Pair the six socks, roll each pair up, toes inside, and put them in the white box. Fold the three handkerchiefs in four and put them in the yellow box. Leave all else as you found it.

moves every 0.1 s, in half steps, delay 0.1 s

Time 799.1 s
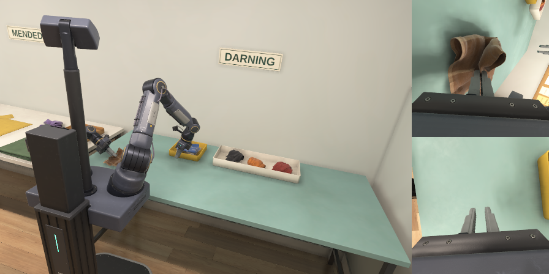C523 R470685590465593513534500594018e444576551 L369710621577556470552417480002e276671576

L501498498
hold
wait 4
L501496498
hold
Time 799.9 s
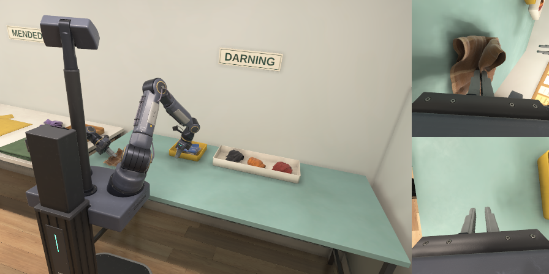C523 R470685590465593513534500594018e444576551 L369710621578556470552417480002e276672576

hold
hold
L501500498500500500513
hold
hold
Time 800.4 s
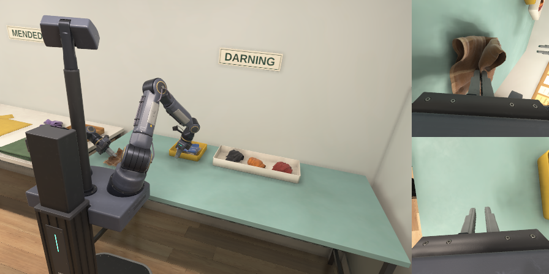C523 R470685590465593513534500594018e444576551 L369710621578556470552417480002e276672576

hold
hold
hold
hold
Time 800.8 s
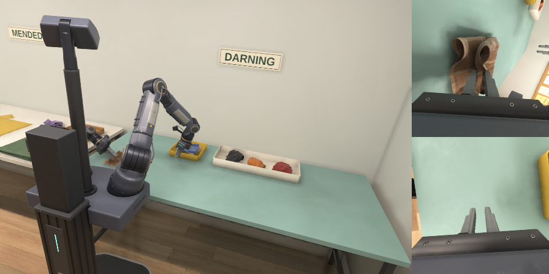C523 R470685590465593513534500594018e444576551 L369710621578556470552417480015e276672576

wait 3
L489488502
L477480506
L468476508
L468476508502500504500
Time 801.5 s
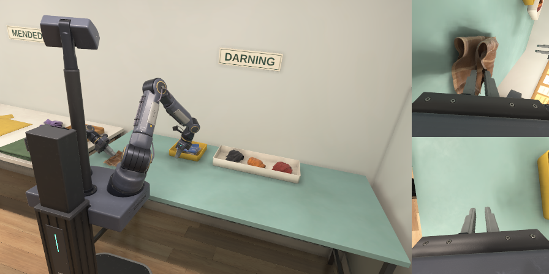C523 R470685590465593513534500594018e444576551 L366708622578556470552417480015e275670575

L469478511503500509500e492478502
L469482511505500515500
L467484510506500516500
L469486511506500516500
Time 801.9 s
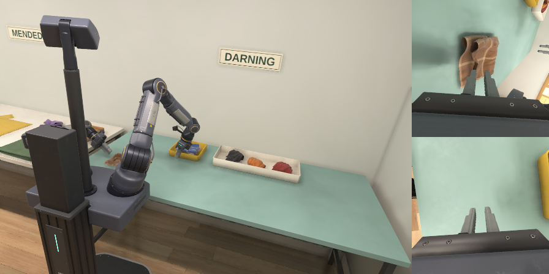C523 R470685590465593513534500594018e444576551 L359704624573562472558421478015e273665575

L480490506505500510500
hold
hold
hold
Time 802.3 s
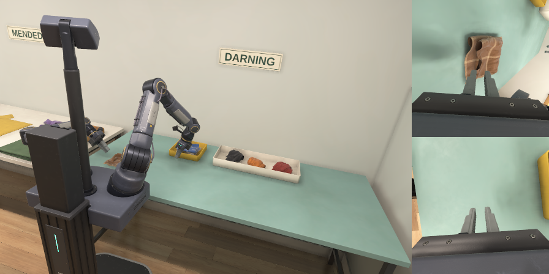C523 R470685590465593513534500594018e444576551 L356702625569567474563426476015e271660576

L504486498504500512527
L507474497510500525500
L509466497512500532500e507430526
L510472495512500532500e509436523
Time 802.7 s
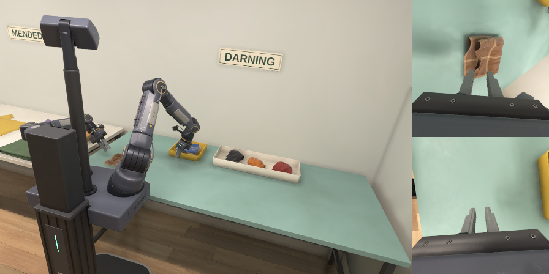C523 R470685590465593513534500594018e444576551 L357699625561576477571435473032e271654577

L513476494512500532500e515442524
L516480494512500532500e522440529
L520486492511500531500
L523494491511500531500
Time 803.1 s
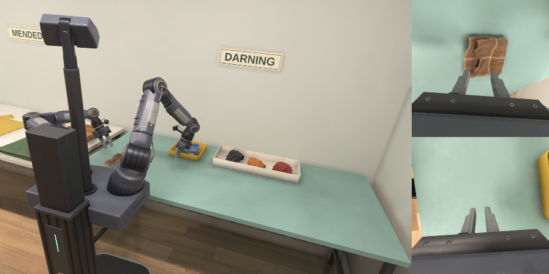C523 R470685590465593513534500594018e444576552 L359695625542589484583455468042e274641582

L530498486511498531500
L540500483511498531500
L549500480512498532500e568460547
L555500478512496532500e578466549
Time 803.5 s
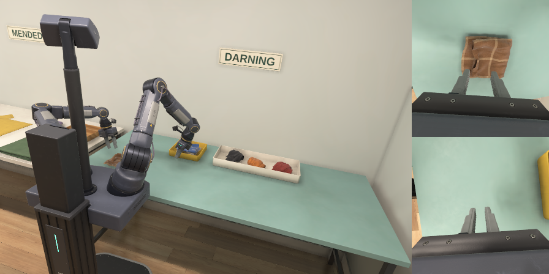C523 R470685590465593513534500594018e444576551 L366695622521597491592478467042e283630590

L557502478512496529500e588472548
L557502478510498525500
L537502484506500516500
hold
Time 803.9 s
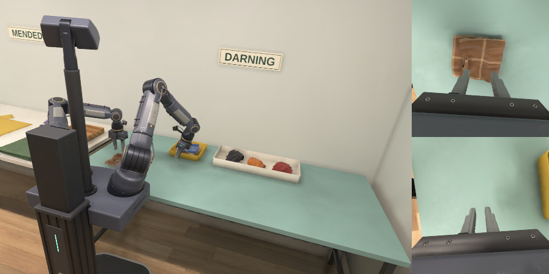C523 R470685590465593513534500594018e444576551 L378695618501600499595499467042e300623600

hold
hold
L483510503500500500517
L468522508498500499500
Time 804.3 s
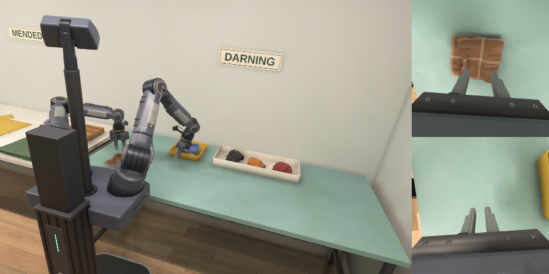C523 R470685590465593513534500594018e444576551 L378695618500600500595500467042e303623601

L459530511499502497500
L462532511e469522489
L467536507e472528491
L473540504
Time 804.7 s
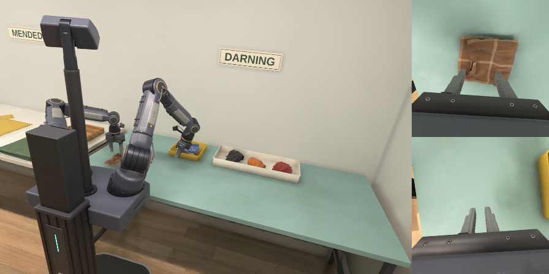C523 R470685590465593513534500594018e444576551 L370702620501600499594499467059e297625599

L477544502
L484546499
L491548499
L497546498
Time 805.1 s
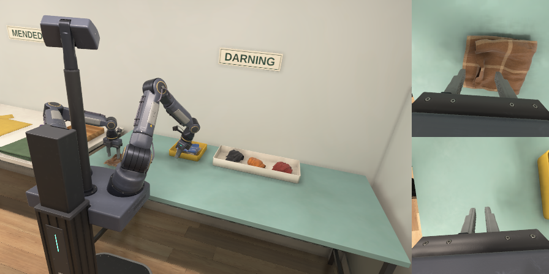C523 R470685590465593513534500594018e444576551 L366711621501600499594499466059e294630598

L501528498e502522504
L499508497e497514501
hold
hold
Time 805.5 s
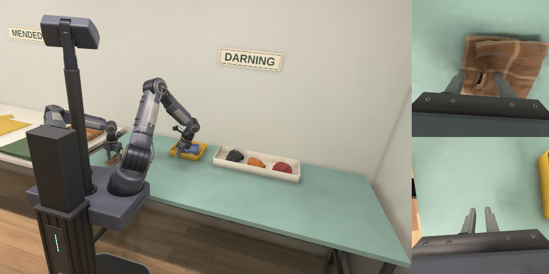C523 R470685590465593513534500594018e444576551 L366717621501600500594499467059e294634598

hold
L501498498
L501500498
hold
hold
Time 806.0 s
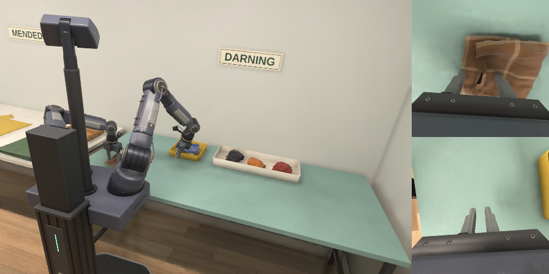C523 R470685590465593513534500594018e444576551 L366717621501600500594499467059e294635598

L501500498
L501502498
hold
hold
L498500499
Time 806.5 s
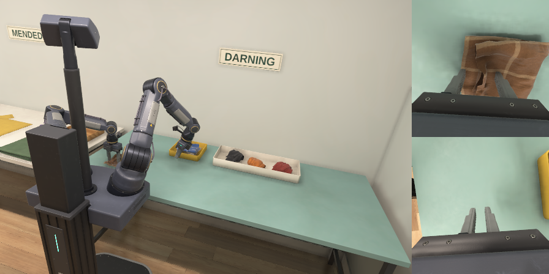C523 R470685590465593513534500594018e444576551 L366717621501600500594499467059e294635598

L498502499
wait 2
L499502497498500499500
hold
L499502497499500497500
hold
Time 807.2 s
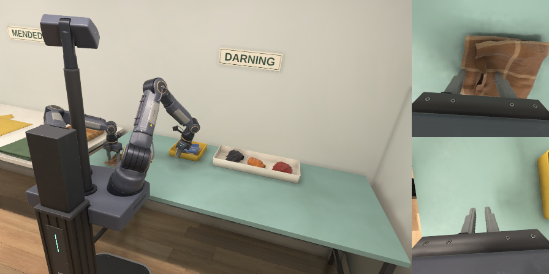C523 R470685590465593513534500594018e444576551 L366717621502600499594498466059e294635598

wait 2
L498502499500500500497
hold
L496502499
L493502500
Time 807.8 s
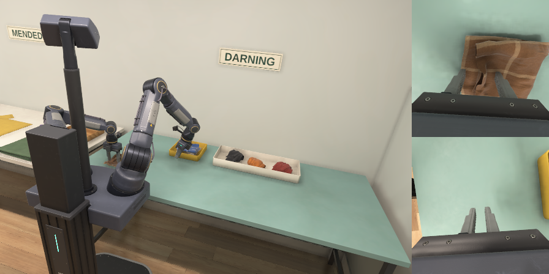C523 R470685590465593513534500594018e444576551 L366717621502600499594498466059e294635598

L493502500498500499497
L493502500
L494502501500500500497
L493502500
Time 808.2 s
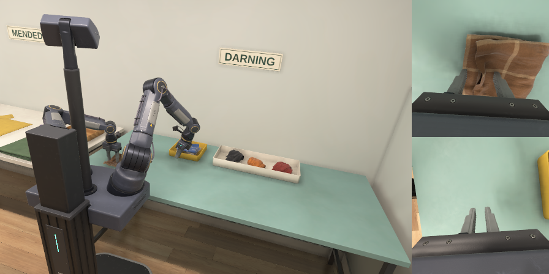C523 R470685590465593513534500594018e444576551 L365717621502600499594497466053e293635598

L494502498500500500497
L494502498
L496502499500500500497
L494502501
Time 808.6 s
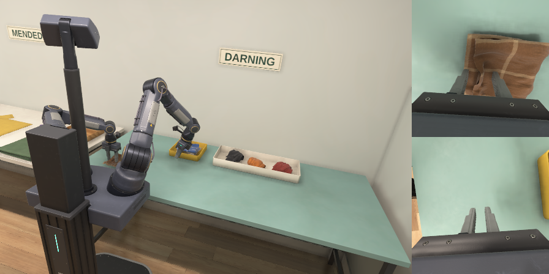C523 R470685590465593513534500594018e444576551 L364717622502600499594498466047e292635597

L494502501500500500497
hold
L498502499500500500497
hold
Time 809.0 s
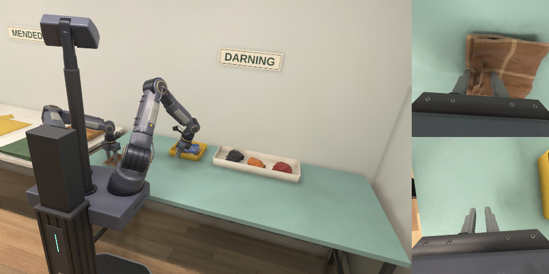C523 R470685590465593513534500594018e444576551 L363717622502600499594498466041e292634597

L499502497500500500497
hold
L499502497500498500497
hold
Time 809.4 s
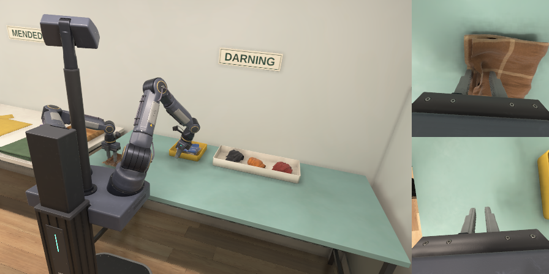C523 R470685590465593513534500594018e444576551 L363717622502600499594498466036e292634597

hold
hold
L498480499
L499460497501502503500
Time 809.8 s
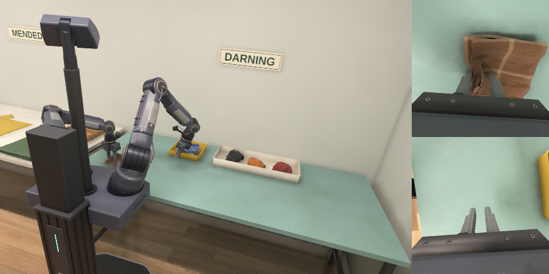C523 R470685590465593513534500594018e444576551 L363717622502600499594498466033e292634597

L504448498
L509450494e509474501
L516452494502500501500e506480502
L523456491
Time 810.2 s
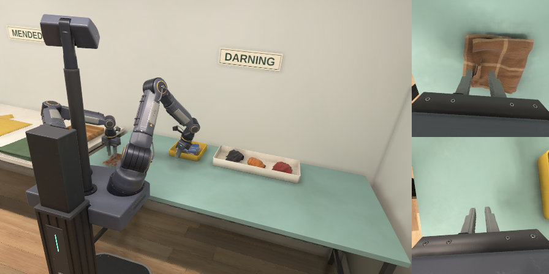C523 R470685590465593513534500594018e444576551 L364707622501600499594499466033e292628596

L531460489
L538468486
L543478485
L543484485
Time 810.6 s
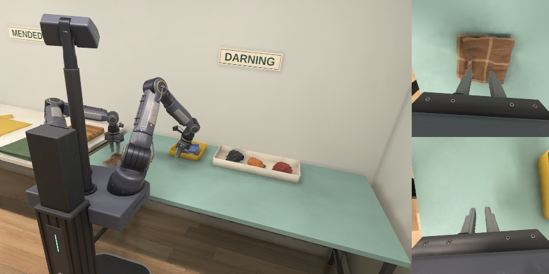C523 R470685590465593513534500594018e444576552 L371700620500600500594500465033e296624598

L527492491e521506511
L510496495
hold
hold
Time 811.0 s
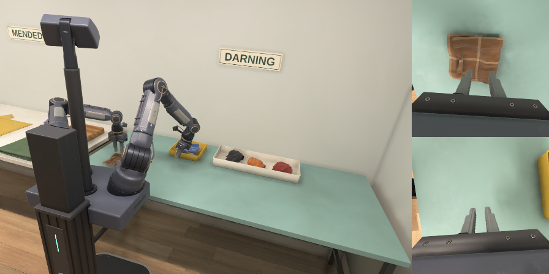C523 R470685590465593513534500594018e444576552 L376699618500600500594500465033e301624600

hold
hold
L500500500
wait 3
L515506495500500500505
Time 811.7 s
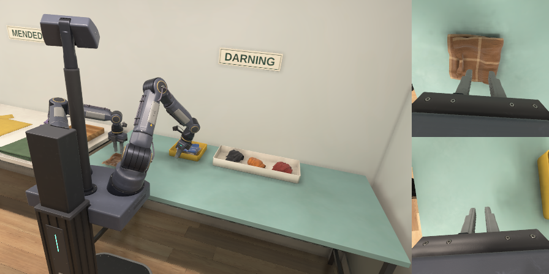C523 R470685590465593513534500594018e444576551 L376699618500600500594500466033e301624600

L532514495
L540520493
L538524494
L530530494
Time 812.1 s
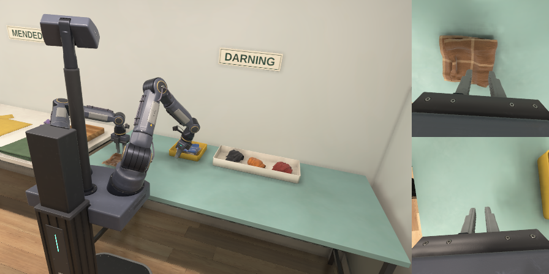C523 R470685590465593513534500594018e444576552 L381701618500600500594500465033e306626603

L525534495e527530513
L515538495e518530509
L509540497e510530507
L504542498e508526505
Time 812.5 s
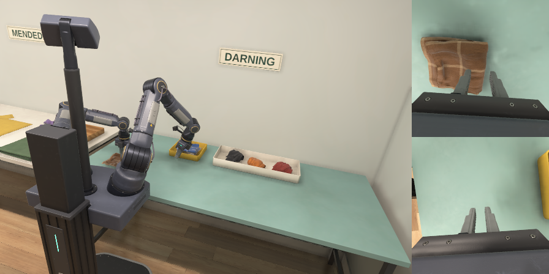C523 R470686590465593513534500594018e444576551 L386709617500600500594500465038e311631605

L501540498e507524504
L499524497e503518502
hold
L499500497
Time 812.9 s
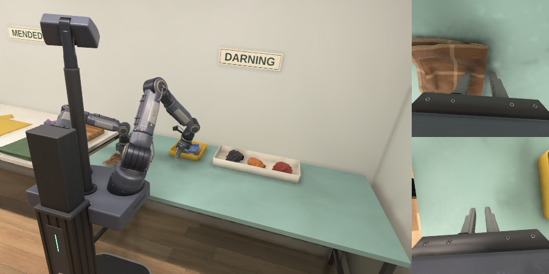C523 R470685590465593513534500594018e444576552 L387716617500600500594500466038e312635606

hold
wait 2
L501500498
L501502498
hold
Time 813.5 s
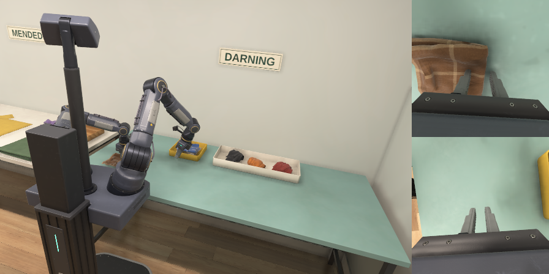C523 R470685590465593513534500594018e445576552 L387717617500600500594500466038e312636606

L498500499
L498500499
L498502499
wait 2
L498502499500500500497
hold
L496502499
L496502499500500500496
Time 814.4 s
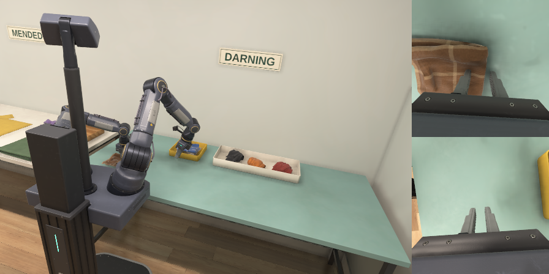C523 R470685590465593513534500594018e445576552 L387717617500600500594500465037e312636606

L494502501
L496502499500500500497
L493502500
L494502498500500500497
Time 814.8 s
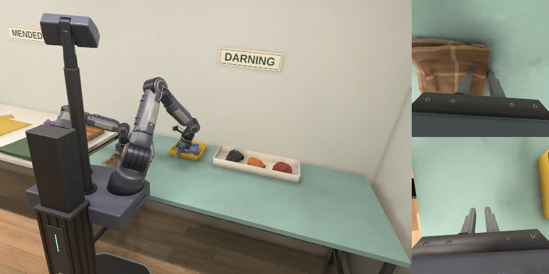C523 R470685590465593513534500594018e445576552 L386717617500600500594500465030e312636606

L494502498
L496502499500500500497
L494502501
L494502501500500500497
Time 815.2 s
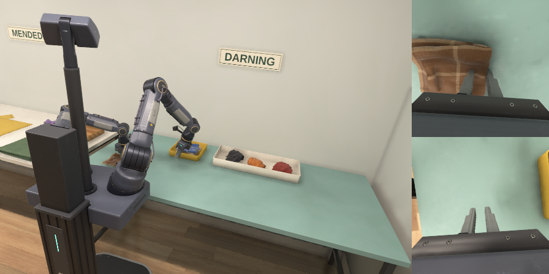C523 R470685590465593513534500594018e444576552 L385717618500600500594500465024e311635606

hold
L494502498500500500497
L494502498
L493504500500500500497
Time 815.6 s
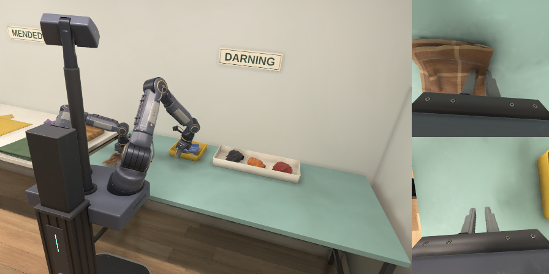C523 R470685590465593513534500594018e445576552 L384717618500600500594500465019e310635606

hold
L494502501500500500497
L493502500
L493504500498498499497
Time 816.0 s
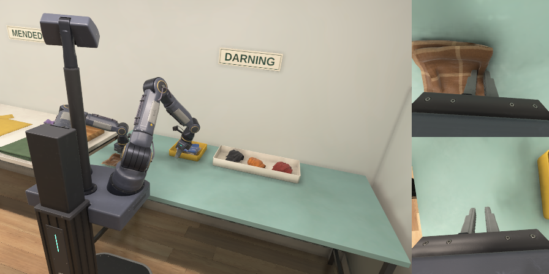C523 R470685590465593513534500594018e445576552 L383717618500600500594500465013e310635605

hold
L497502498500500500497
hold
hold
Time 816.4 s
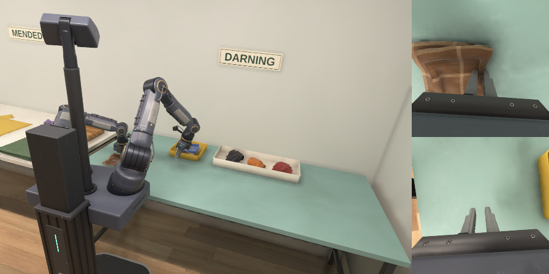C523 R470685590465593513534500594018e445576552 L383717619500600500594500466010e309635605

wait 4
L498500499
hold
hold
hold
R520492492498506496500 L499486497505500510500
R542484487494510494500 L498472499508500520500
R557480482493514493500 L498462499510500525497
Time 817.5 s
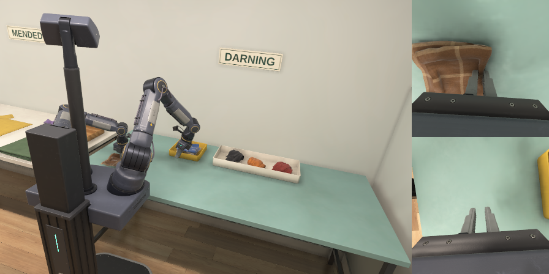C523 R472685589466593513535500594018e444575552 L382717619498600501594503465009e310634605

R558482481491514492500 L496460499509500527500e548468507
R559482479491516492500 L492456502510502528500e549472506
R559482476492518495500 L489458502511504527500
R562482474492520495500 L485454505511506524500
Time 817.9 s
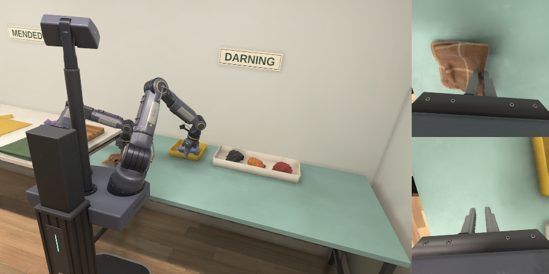C523 R484681586472596510545503589018e446576551 L381708619479597508591523466009e320627607

R564486472493520493500 L485454505510506525497
R562486471493520493500 L484454506510504525500
R563484469493522493500 L487452506510506525500
R557484471493522493500 L491450503512510522500
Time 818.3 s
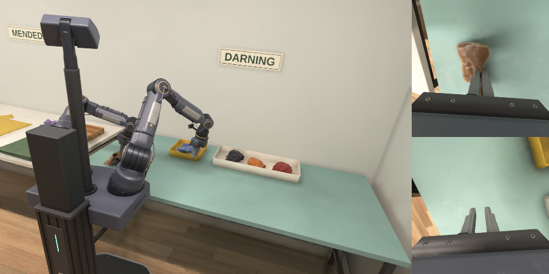C523 R497678581478597509558506581018e449577552 L379699620462591516584541465003e327619607

R552484472493524493500 L498446503511514519500
R552484472493526493500 L505442503510518518506e537450484
R549484472493526493500 L512442503509520515500e538450482
R546484473493526493500 L519444503509520515500e540450479
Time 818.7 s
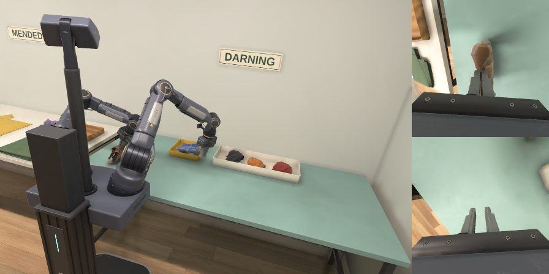C523 R509675575484598507571507570018e452579553 L378688621451583527573556461003e334610604

R542484472493526493500 L524448504509522515500e544454476
R534486477494522494500 L525460502508522513500e539466480
R526486481494518494500 L528466501508524510500e535468480
R518490488496512495500 L531476504506526506500e530468479
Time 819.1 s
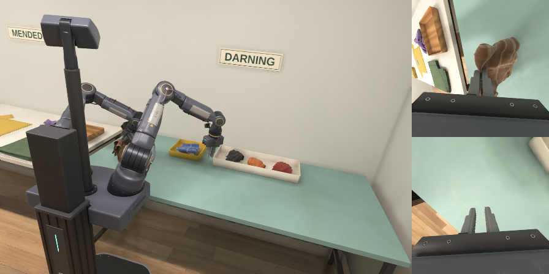C523 R518672570490599504583506555018e454581554 L383678622448576540560565454003e342600600

R515492488498510496500 L540478505505528503500
R512492489498510496500 L546482503503528502500
R511492490498508496500 L551482502503528502500
R510492492499508494500 L555484503504528501500
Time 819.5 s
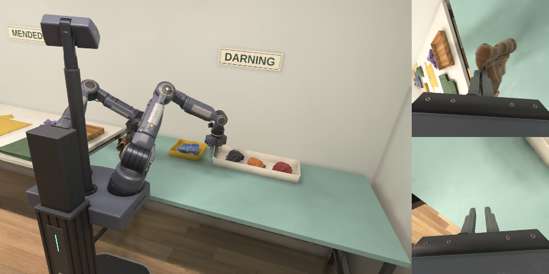C523 R522670568493600503588505548018e454581554 L391673623454572552548569446003e348595596

R510490492499508494500 L561484502504528501500
R508490491498508496500 L563486503503528502500
R508492491498510496500 L565486502503528502500e533508497
R508494491498510496500 L567488503506528502500e533512497
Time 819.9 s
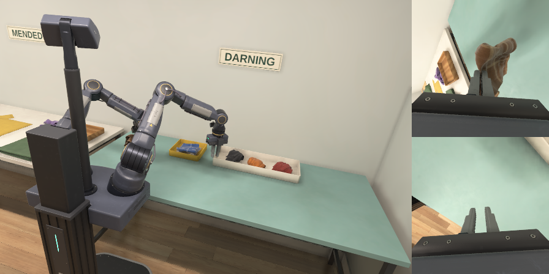C523 R524669566496600502590503543018e454582555 L404670624465570562536571439003e354595595

R507494493498508496500 L565490502506528502500
R507494493498508496500 L565492502503528502500
R506496494499508494500 L565494502503528502500
R503498495499508497500 L565496502504526501500
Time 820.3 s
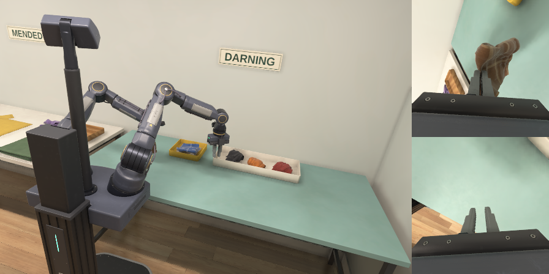C523 R526668565499600500593501537018e454582556 L418668625477568570522573436003e361596593

R501498496500506500500 L571498501503526499500e530516498
R501498496500504500500 L571498501501526498500e529518500
R501498496500504500500 L572498499503526499500e530518498
R501498496500506500500 L572498499503526499500
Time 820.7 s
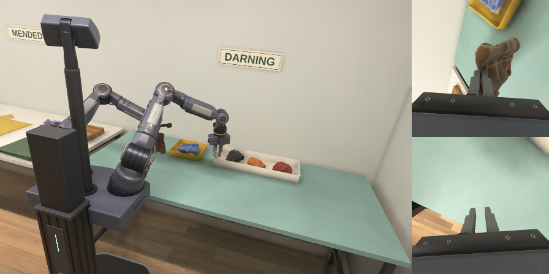C523 R527668564500600500595500532018e454583556 L433668626490567574509575434003e367599593

L572498499503524499500
R498498496501504498500 L574498500501526498500
R498498496501506498500 L572498499501526498500
R498496496500506500500 L569498500503524499500
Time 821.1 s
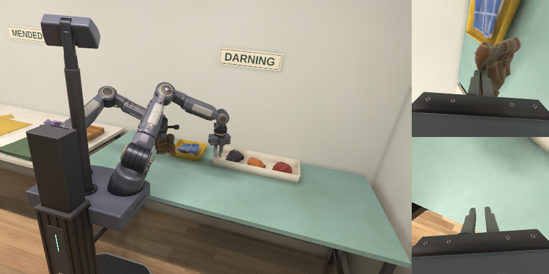C523 R528668564500600500596500529018e454583556 L449668626503566575497576435003e374602591

R498498496500504500500 L569498500503524499500e529526495
R499498494500504500500 L572498499501524498500
R498498496500504500500 L568498499501522498500
L542498499503514499500
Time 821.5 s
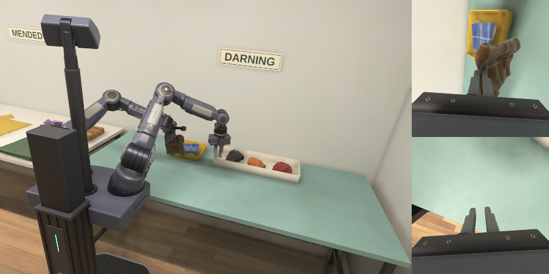C523 R528668563500600500597500526018e454583556 L464668627516565574486576437003e380606589

L513498499
hold
hold
hold
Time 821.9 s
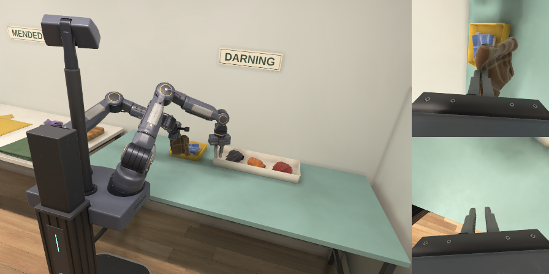C523 R528668563500600500597500525018e454583556 L470668627521564574482577439003e383607588

hold
R497496498 L497498498
L494498498
hold
